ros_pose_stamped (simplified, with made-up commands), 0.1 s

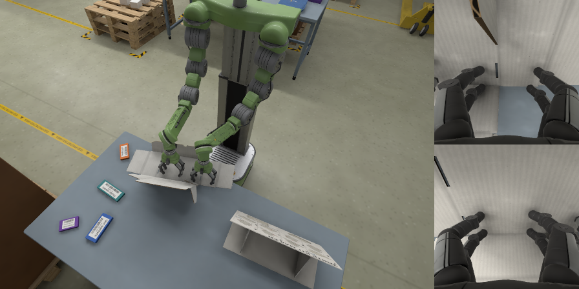R 606 -79 822, 20 8 -98, -30 95 1, 75, tips 18 -45 146, 18 46 147, -18 46 147, -18 -45 147. L 566 98 824, 12 4 -99, -29 96 1, 85, tips 18 54 147, 18 -46 147, -18 -48 147, -18 47 147. Base. Camera 1079 416 1959, -54 -25 -80, -46 89 2
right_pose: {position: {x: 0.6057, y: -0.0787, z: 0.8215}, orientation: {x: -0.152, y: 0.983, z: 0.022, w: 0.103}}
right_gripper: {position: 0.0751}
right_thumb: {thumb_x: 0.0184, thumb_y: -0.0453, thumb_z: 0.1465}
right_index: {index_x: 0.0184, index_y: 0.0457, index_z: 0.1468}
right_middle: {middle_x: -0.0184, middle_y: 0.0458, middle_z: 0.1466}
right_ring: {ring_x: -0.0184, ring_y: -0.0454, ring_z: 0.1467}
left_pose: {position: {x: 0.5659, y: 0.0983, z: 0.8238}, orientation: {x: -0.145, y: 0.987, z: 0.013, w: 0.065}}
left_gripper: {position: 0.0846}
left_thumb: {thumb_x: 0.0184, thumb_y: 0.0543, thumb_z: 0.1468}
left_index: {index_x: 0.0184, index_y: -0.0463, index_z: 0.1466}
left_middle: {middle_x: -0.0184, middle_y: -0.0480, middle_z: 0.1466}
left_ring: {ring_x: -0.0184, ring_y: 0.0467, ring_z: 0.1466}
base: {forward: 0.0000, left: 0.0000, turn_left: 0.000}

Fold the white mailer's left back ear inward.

right_pose: {position: {x: 0.6021, y: -0.0794, z: 0.8046}, orientation: {x: -0.151, y: 0.983, z: 0.011, w: 0.103}}
right_gripper: {position: 0.0772}
right_thumb: {thumb_x: 0.0191, thumb_y: -0.0445, thumb_z: 0.1470}
right_index: {index_x: 0.0184, index_y: 0.0491, index_z: 0.1490}
right_middle: {middle_x: -0.0184, middle_y: 0.0454, middle_z: 0.1466}
right_ring: {ring_x: -0.0184, ring_y: -0.0454, ring_z: 0.1466}
left_pose: {position: {x: 0.5675, y: 0.0987, z: 0.8227}, orientation: {x: -0.146, y: 0.987, z: 0.013, w: 0.064}}
left_gripper: {position: 0.0663}
left_thumb: {thumb_x: 0.0184, thumb_y: 0.0453, thumb_z: 0.1468}
left_index: {index_x: 0.0184, index_y: -0.0343, index_z: 0.1466}
left_middle: {middle_x: -0.0184, middle_y: -0.0360, middle_z: 0.1466}
left_ring: {ring_x: -0.0184, ring_y: 0.0347, ring_z: 0.1466}
base: {forward: 0.0000, left: -0.0001, turn_left: 0.000}
